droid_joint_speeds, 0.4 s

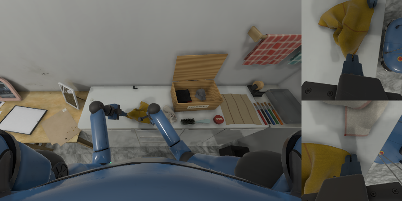R joints -31 5 94 0 -95 91, 424 -10 13, 6 3 -100, -86 -50 -7, 2. L joints 13 -4 113 31 -100 -99, 444 186 98, 23 -47 -85, -97 0 -26, 1. Torso joints 717. Base. Head 0 58. Camera 99 0 832, 53 0 -85, 0 -100 0

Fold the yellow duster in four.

[0.02, -0.03, 0.09, 0.04, 0.01, 0.07, 0.97, 0.01, 0.00, 0.01, 0.01, -0.01, -0.01, 0.96, 0.000, 0.000, 0.000, 0.000, 0.00, 0.00]
